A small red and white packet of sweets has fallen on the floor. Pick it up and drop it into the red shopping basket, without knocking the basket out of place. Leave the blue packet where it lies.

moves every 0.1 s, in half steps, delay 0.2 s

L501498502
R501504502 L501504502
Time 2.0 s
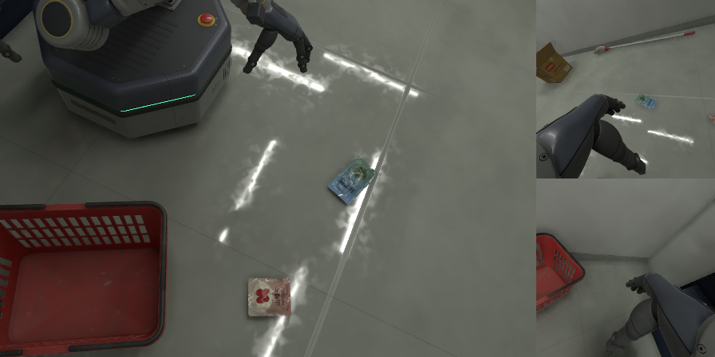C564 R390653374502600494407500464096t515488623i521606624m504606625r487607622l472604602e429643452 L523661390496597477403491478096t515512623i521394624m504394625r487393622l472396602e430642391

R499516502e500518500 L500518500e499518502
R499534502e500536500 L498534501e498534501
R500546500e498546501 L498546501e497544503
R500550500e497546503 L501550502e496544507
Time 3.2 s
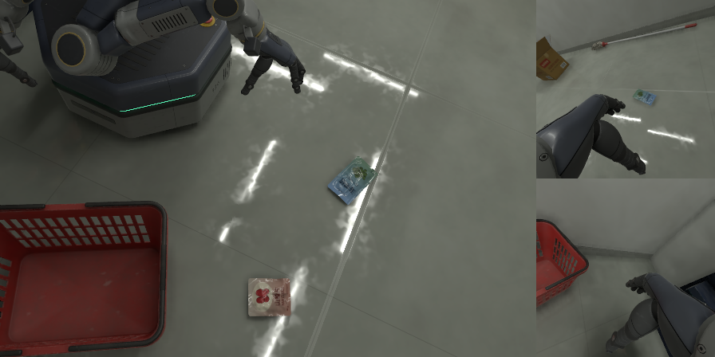C564 R390671373502600494407500464096t515488623i521606624m504606625r487607622l472604602e430661451 L523678390496597478403491478096t515512623i521394624m504394625r487393622l472396602e430660391

hold
L515514486498504499500
L533528467495508497500
L541542450493512498500
L544550439493516496500
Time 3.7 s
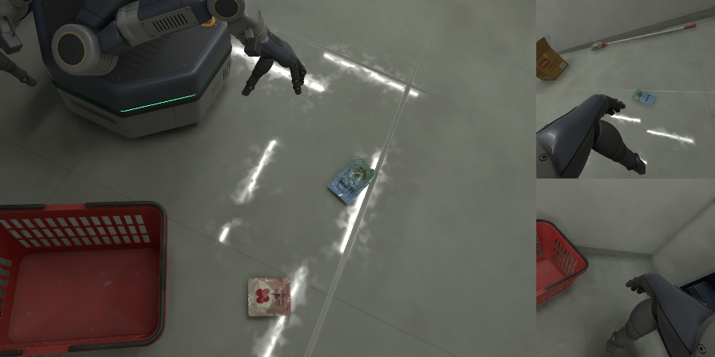C564 R390671374502600494407500464096t515488623i521606624m504606625r487607622l472604602e429661452 L525679389496597477402491480096t515512623i521394624m504394625r487393622l472396602e431661391

L542556433492516494500
L535558429490516494500
L526560425490516494500
L519560423490516494500
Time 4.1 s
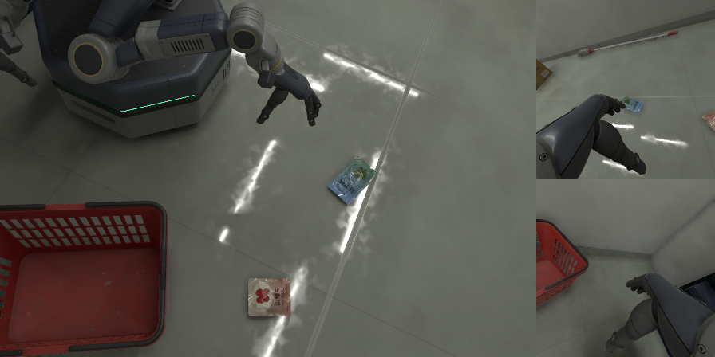C564 R390671374502600494407500464096t515488623i521606624m504606625r487607622l472604602e429661452 L534690376496596473401493491096t515512623i521394624m504394625r487393622l472396602e437665391

L511560423490516494500
L502560423490516494500
L496560420490516494500
L491560420490516494500
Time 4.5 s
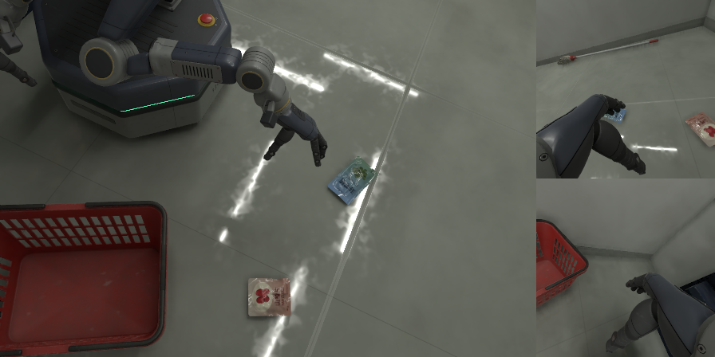C564 R390671374502600494407500464096t515488623i521606624m504606625r487607622l472604602e429661452 L539704358495594467400496504096t515512623i521394624m504394625r487393622l472396602e440669394

L485560421491518496500
L482562422493518496500
L478562423492516494500
L474560424490516494500
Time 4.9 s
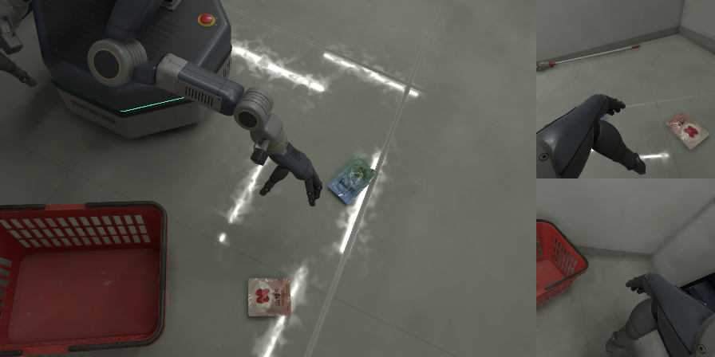C564 R390671374502600494407500464096t515488623i521606624m504606625r487607622l472604602e429661452 L537718341493592462401500517096t515512623i521394624m504394625r487393622l472396602e443672397

L472560427490516494500
L470560427490516494500
L469562428490516494500
L467564428490518494500
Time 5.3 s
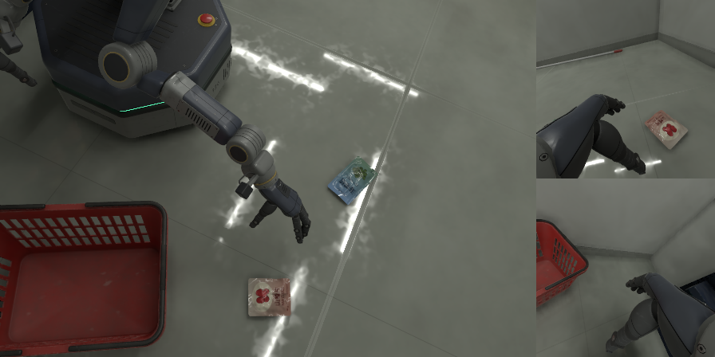C564 R390671374502600494407500464096t515488623i521606624m504606625r487607622l472604602e429661452 L532732324491590457404505529096t515512623i521394624m504394625r487393622l472396602e448674397

L469566430490518494500
L473566435490516494500
L481556451493512496500
L489542472495508497500
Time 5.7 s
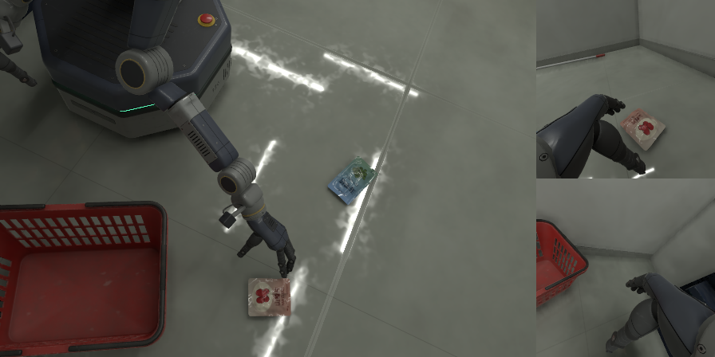C564 R390671374502600494407500464096t515488623i521606624m504606625r487607622l472604602e429661452 L525747308489587453409510540096t515512623i521394624m504394625r487393622l472396602e457676395

L495522487
hold
L499496498498502501500
hold
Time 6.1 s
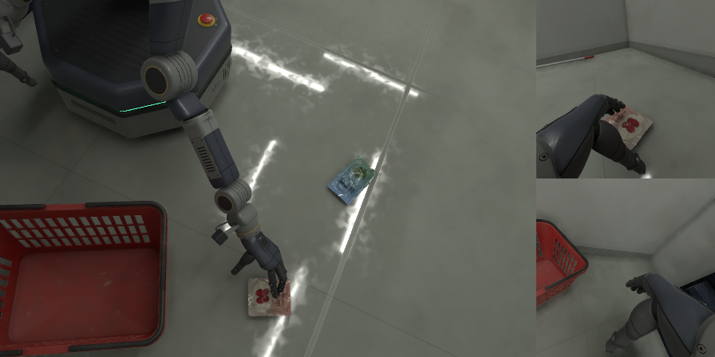C564 R390671374502600494407500464096t515488623i521606624m504606625r487607622l472604602e429661452 L522757301487586450412513546096t515512623i521394624m504394625r487393622l472396602e469677394

hold
L500498500
L498502501
L496506499
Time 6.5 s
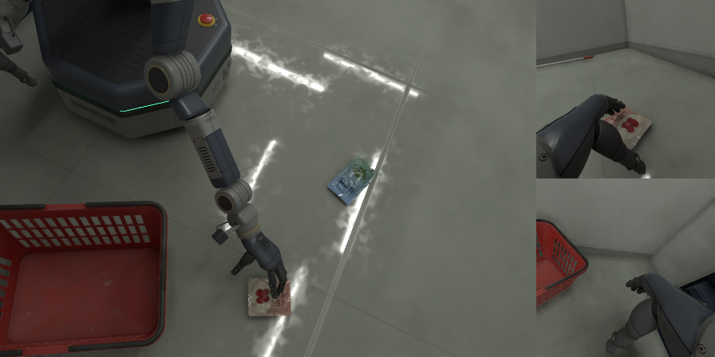C564 R390671374502600494407500464096t515488623i521606624m504606625r487607622l472604602e429661452 L522757301487586450412514546096t515512623i521394624m504394625r487393622l472396602e470678395

L496506499
L498506499499500498500
L498508501
L498508501
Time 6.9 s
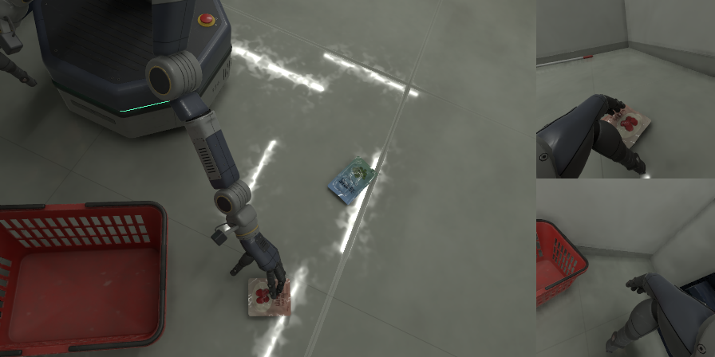C564 R390671374502600494407500464096t515488623i521606624m504606625r487607622l472604602e429661452 L521758300487586450412514546096t515512623i521394624m504394625r487393622l472396602e471677394

L498508501
L500508500
L500508500
L498508499
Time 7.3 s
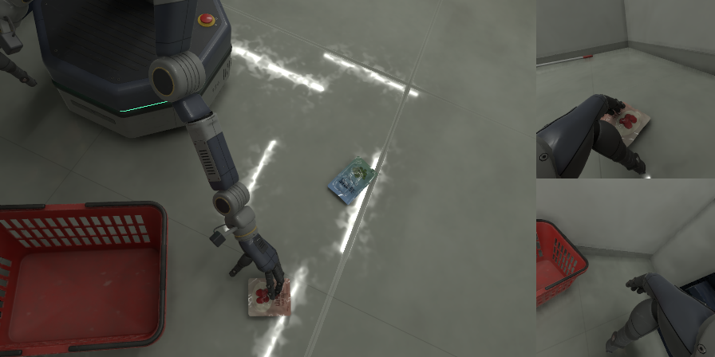C564 R390671374502600494407500464096t515488623i521606624m504606625r487607622l472604602e429661452 L521761300487586450413514546096t515512623i521394624m504394625r487393622l472396602e473677393

L500508500
L500508500
L498508501
L501508502
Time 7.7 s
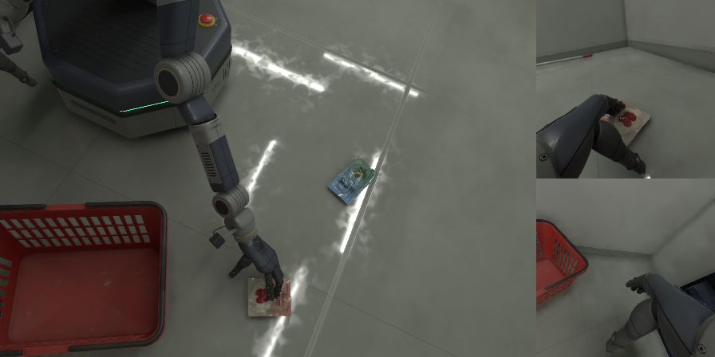C564 R390671374502600494407500464096t515488623i521606624m504606625r487607622l472604602e429661452 L521763300487586450413514546096t515512623i521394624m504394625r487393622l472396602e476676392

L499508502
L499508504
L498508507
L496508509
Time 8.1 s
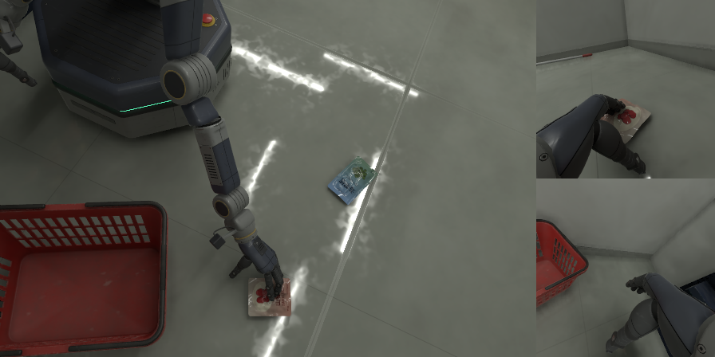C564 R390671374502600494407500464096t515488623i521606624m504606625r487607622l472604602e429661452 L521765300488586450413515546096t515512623i521394624m504394625r488393621l472396602e479675391

L494508510
L494506510
L494506510r499502501
L495510512502500501500
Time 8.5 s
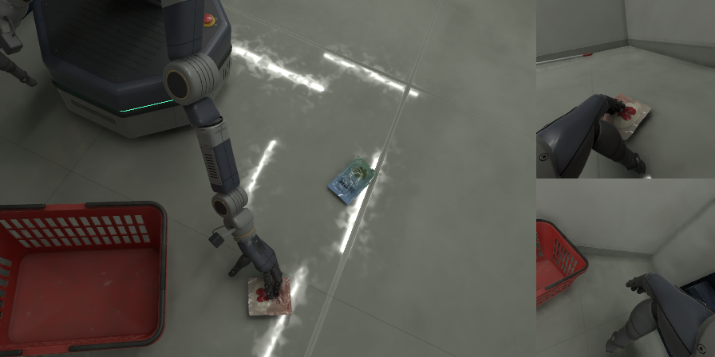C564 R390671374502600494407500464096t515488623i521606624m504606625r487607622l472604602e429661452 L520767302488585450413515546096t515512623i521394624m504393625r488392621l472396602e480675391

L500498500500500500500r499503501
L497498497500500500500t497502499
Lm499501500r499503501
hold
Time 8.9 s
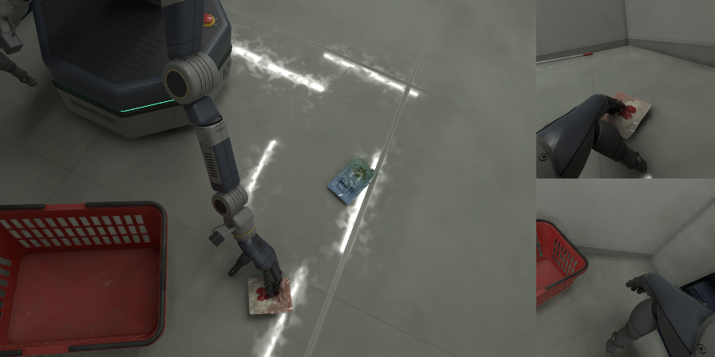C564 R390671374502600494407500464096t515488623i521606624m504606625r487607622l472604602e429661452 L520767302488585450413515546096t517511623i521394624m505393625r488392621l472396602e480676391

hold
L499500502
Lt499500500
Lr500502500
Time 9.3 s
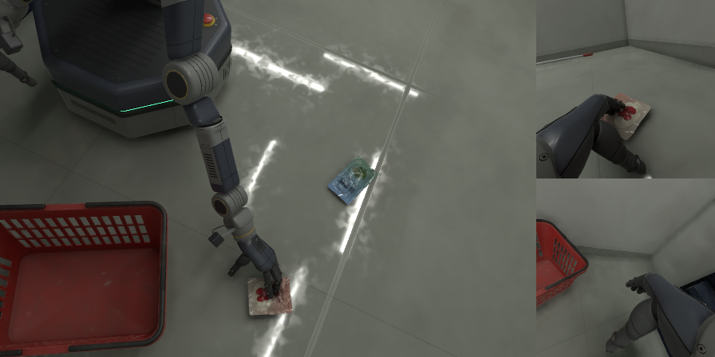C564 R390671374502600494407500464096t515488623i521606624m504606625r487607622l472604602e429661452 L520767302488586450413515546096t516513623i521394624m504394625r487393622l472396602e480675391

Lt498499500
hold
Lm500501501
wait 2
Lt498499500m499500500
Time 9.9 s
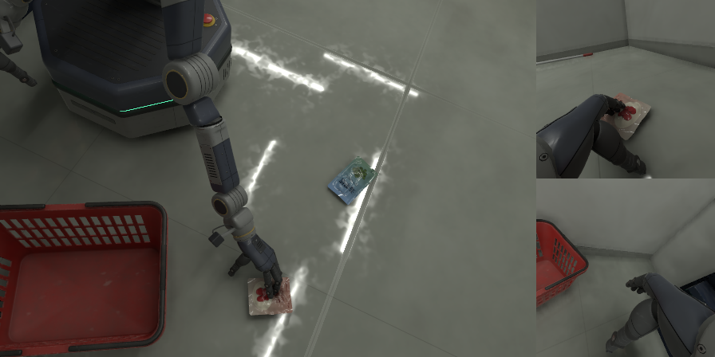C564 R390671374502600494407500464096t515488623i521606624m504606625r487607622l472604602e429661452 L520767302488586450413515546096t516513623i521394624m504394625r487394621l472396602e480675391

hold
L498500501502500501500t499488503i500505502m500505500r500506500l500503502
L499494496t499481502i500512501m500512499r500513500l500509505
L498490494502500501500i500512501m500511500r500513500
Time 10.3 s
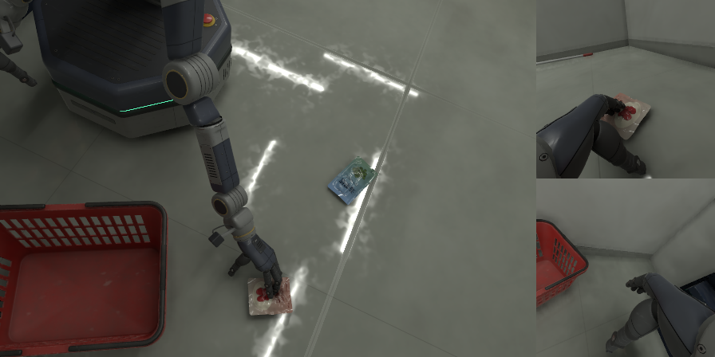C564 R390671374502600494407500464096t515488623i521606624m504606625r487607622l472604602e429661452 L520767302488586450413515546096t516513623i521394624m504394626r487394621l472396602e480675391

L499492496501500502500t500490500i500511500m500512500r500513500l501509504
L499494496t500490499i500511499m500512500r500513500l501510503
L501494498t500488500i500511500m500512500r500513500l500510502
Lt500488500i500511500m500512500r500512500l500512501
